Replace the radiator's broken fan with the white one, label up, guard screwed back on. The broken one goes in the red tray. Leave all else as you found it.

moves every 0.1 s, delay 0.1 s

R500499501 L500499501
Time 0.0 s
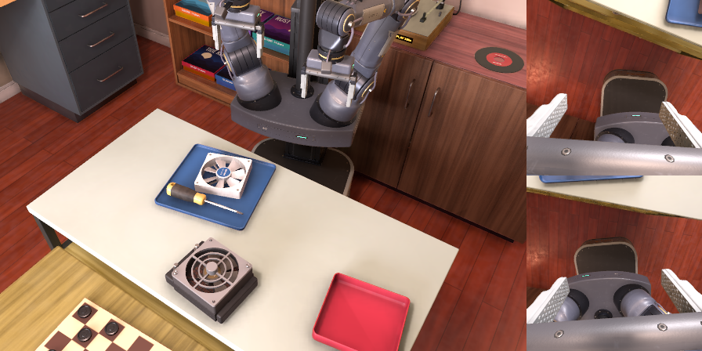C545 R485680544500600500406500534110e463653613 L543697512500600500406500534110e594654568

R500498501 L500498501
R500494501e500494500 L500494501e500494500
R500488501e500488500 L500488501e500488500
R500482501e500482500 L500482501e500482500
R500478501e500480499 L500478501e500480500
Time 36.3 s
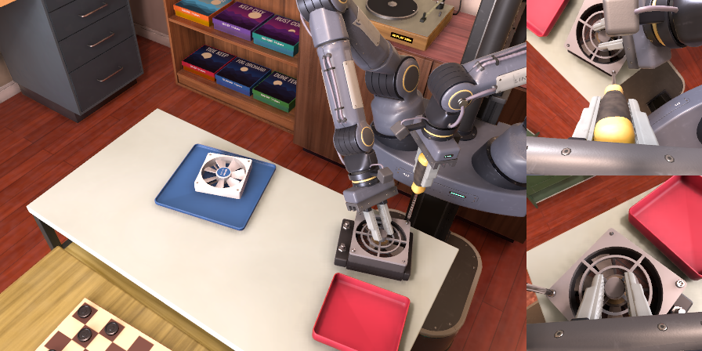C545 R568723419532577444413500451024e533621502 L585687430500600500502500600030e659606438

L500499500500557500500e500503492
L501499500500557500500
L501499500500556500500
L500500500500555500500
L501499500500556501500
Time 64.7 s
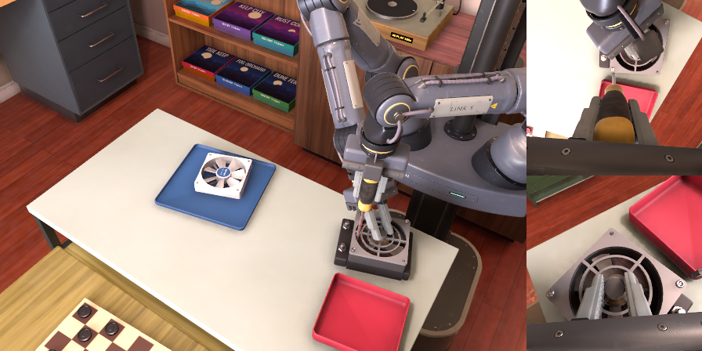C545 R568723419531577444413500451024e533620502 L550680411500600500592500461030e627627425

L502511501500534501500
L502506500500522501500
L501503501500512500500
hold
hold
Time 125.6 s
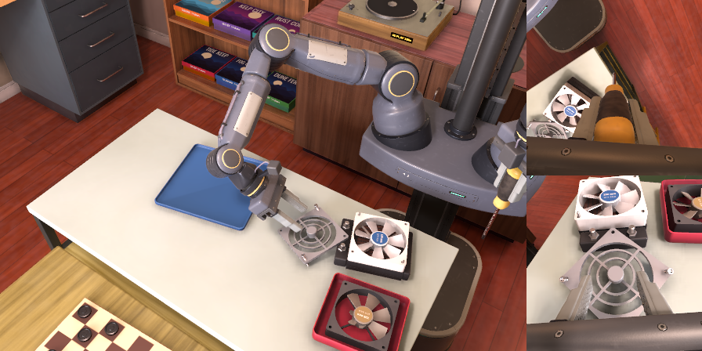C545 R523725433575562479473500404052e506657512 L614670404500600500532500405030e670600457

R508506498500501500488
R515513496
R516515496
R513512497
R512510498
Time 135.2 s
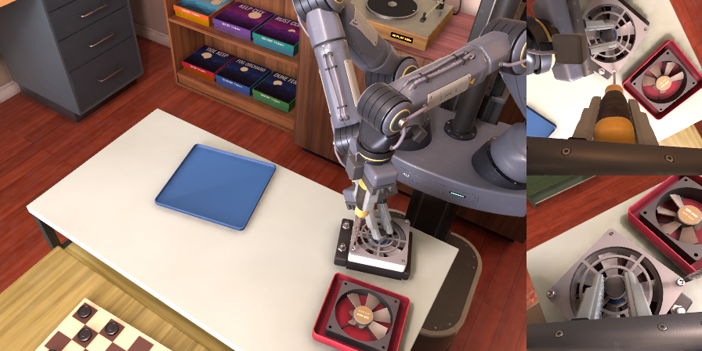C545 R568723419531577444413500452024e531622503 L550685411500600500526500404030e616622453

L501505500
L501504500
L502504500
L502504500
L502503501
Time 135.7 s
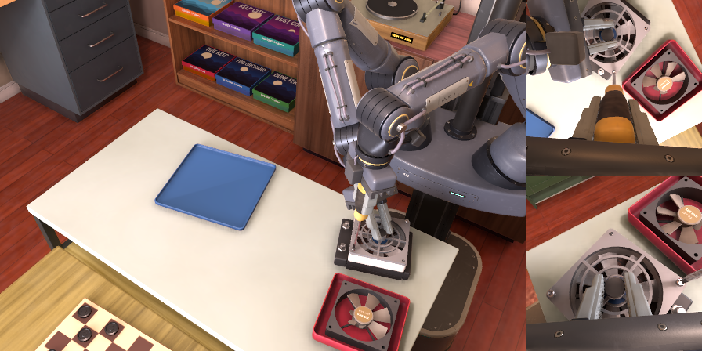C545 R568723419531577444413500452024e531622503 L550687411500600500526500404030e616622453

L501503501500504500500
L501502500500523500500
L501502501500544500500
L501502501500555500500
L503502500500557501500
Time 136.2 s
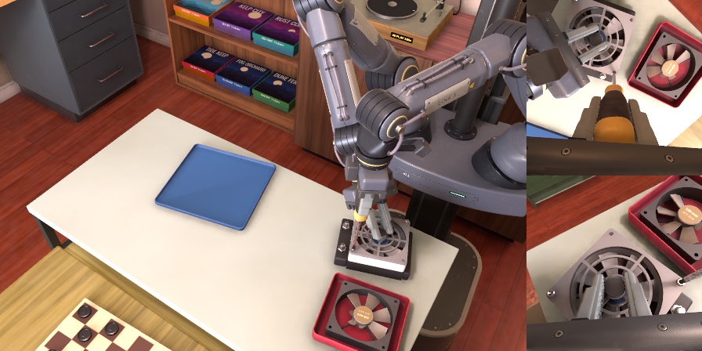C545 R568723419531577444413500451024e531622503 L549688411500600500477500403030e617622451

L503502499501559501500
L502502500500558500500
L502502501499558500500
L502502501499559500500
L502502500500557500500
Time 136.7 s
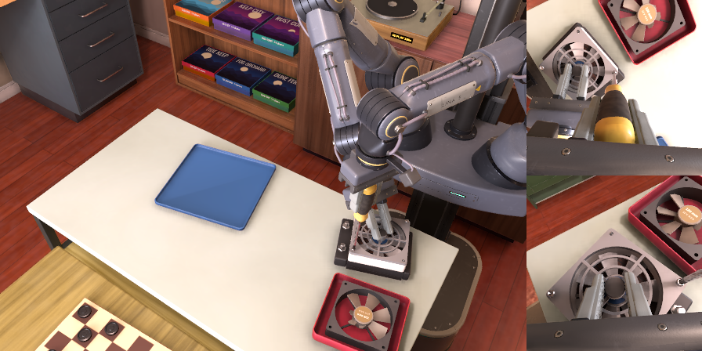C545 R568723419531577444413500451024e531622503 L550688412500600500408500461030e620621446

L502502499500557500500
L502502499500559500500
L502502499500560500500
L502502499500559500500
L503501499500559501500
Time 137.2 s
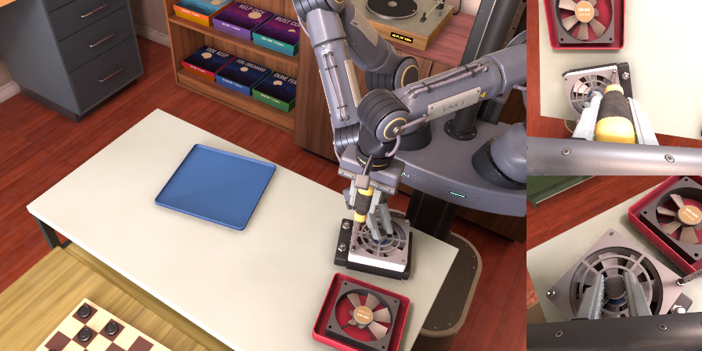C545 R568723419531577444413500451024e531622503 L550688411500600500419500558030e623621440

L503501500499558501500
L501501500499558500500
L501501500499559500500
L501501499500557500500
L502501499500558501500
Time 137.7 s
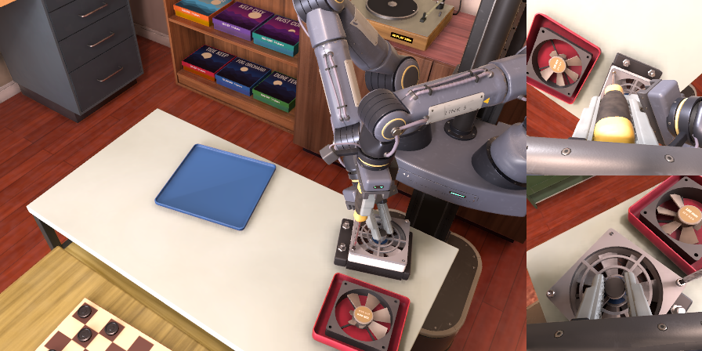C545 R568723419531577444413500451024e531622503 L550688411500600500508500600030e625622434

L501501499500559500500
L500501499500559500500
L500501499500558500500
L501501499500558501500
L501501500500558501500
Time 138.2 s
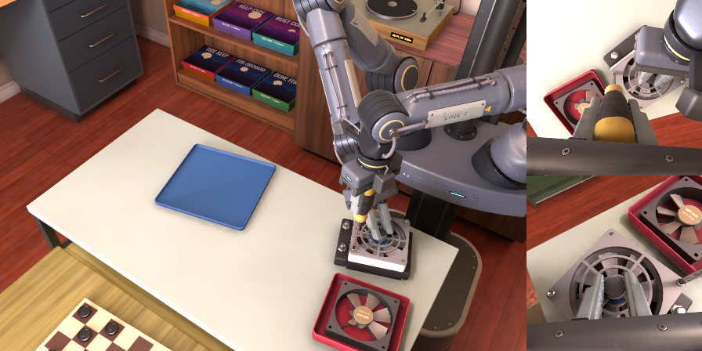C545 R568723419531577444413500451024e531622503 L550688411501600500594499535030e626625427

L501501500500558501500
L501501500500555501500
L500501500500536500500
hold
hold
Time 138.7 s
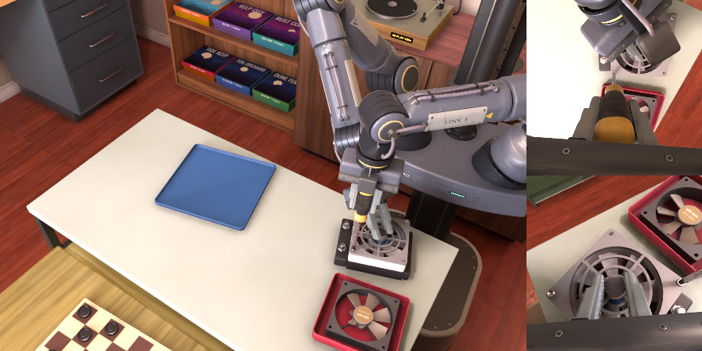C545 R568723419531577444413500451024e531622503 L550688411501600500593499464030e627627424

hold
L502497500500500501500
L502495500500496501500
L503494500500478501500
L502497500500458500500
L502499501500447500500
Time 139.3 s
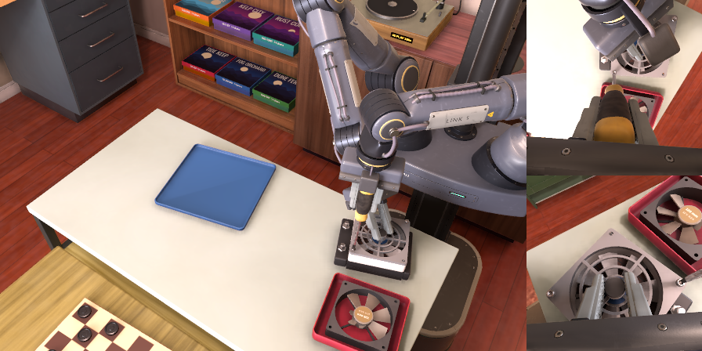C545 R568723419531577444413500451024e531622503 L550687410500600500597500476030e628626424

L501499501500444499500
L501498501500444499500
L502499501500444500500
L502499502499444500500
L502499501500444500500
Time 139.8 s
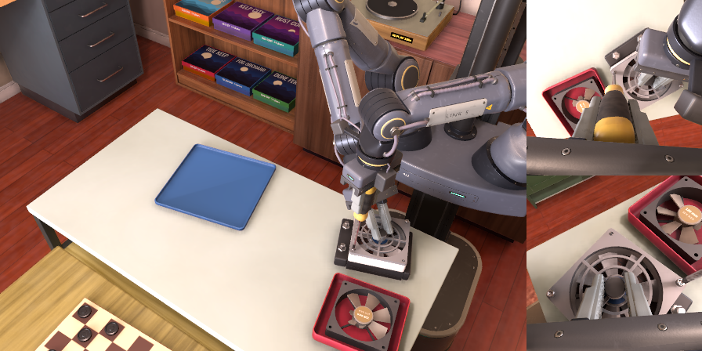C545 R568723419531577444413500451024e531622503 L550687410500600500567500574030e626623430

L502499501500444500500
L502499501500444500500
L501499501500443500500
L501499501500444500500
L501499501500443500500
